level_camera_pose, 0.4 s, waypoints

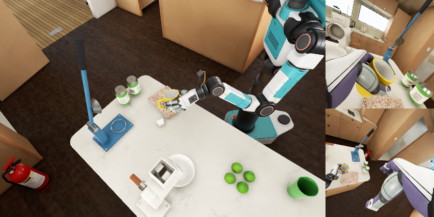R 134 298 769, 0 100 0, -100 0 -7, 93, tips 15 -10 122, 21 103 119, 4 105 123, -13 105 119, -28 101 98. L -39 762 563, -81 44 40, 49 12 86, 69, tips 15 -6 123, 21 -93 122, 4 -87 123, -12 -88 119, -28 -88 105. Camera 918, -8 83 55, 100 10 0
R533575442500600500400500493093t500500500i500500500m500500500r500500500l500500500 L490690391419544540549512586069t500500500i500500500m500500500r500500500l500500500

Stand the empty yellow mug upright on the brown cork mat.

L484701409419523555555497583054t502469495i500514502m500502500r500503500l500501501
